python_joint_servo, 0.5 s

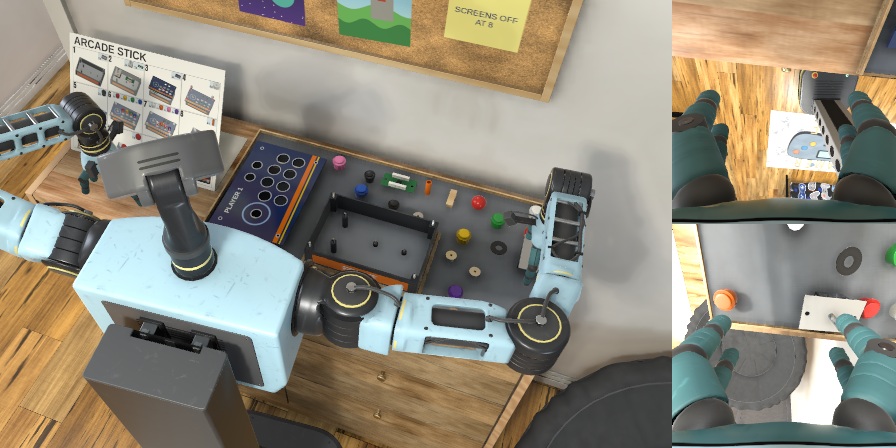R joints 85 91 -85 90 90 -90 -4, 399 -546 136, 0 0 -100, 100 5 0, 95, tips 19 -56 131, 19 55 131, -19 55 131, -19 -55 131. L joints 19 111 -21 132 -76 76 -57, 331 355 161, 0 0 -100, 0 -100 0, 112, tips 19 66 131, 19 -66 131, -19 -66 131, -19 66 131. Torso joints 817. Base. Camera -392 -354 1227, 57 17 -81, 26 -96 -1
right.servo_j([1.487, 1.586, -1.483, 1.567, 1.567, -1.572, -0.065])
right.gripper.move(0.095)
right.move_thumb(0.019, -0.056, 0.131)
right.move_index(0.019, 0.055, 0.131)
right.move_middle(-0.019, 0.055, 0.131)
right.move_ring(-0.019, -0.055, 0.131)
left.servo_j([0.335, 1.932, -0.373, 2.311, -1.324, 1.332, -0.987])
left.gripper.move(0.112)
left.move_thumb(0.019, 0.066, 0.131)
left.move_index(0.019, -0.066, 0.131)
left.move_middle(-0.019, -0.066, 0.131)
left.move_ring(-0.019, 0.066, 0.131)
torso.move(0.817)
base.move(0.000, 0.000, 0.000)

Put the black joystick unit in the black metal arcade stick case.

right.servo_j([1.550, 1.290, -1.586, 1.116, 1.582, -1.529, -0.113])
right.gripper.move(0.055)
right.move_thumb(0.019, -0.034, 0.131)
right.move_index(0.019, 0.035, 0.131)
right.move_middle(-0.019, 0.035, 0.131)
right.move_ring(-0.019, -0.035, 0.131)
left.servo_j([0.347, 1.933, -0.384, 2.314, -1.325, 1.332, -0.987])
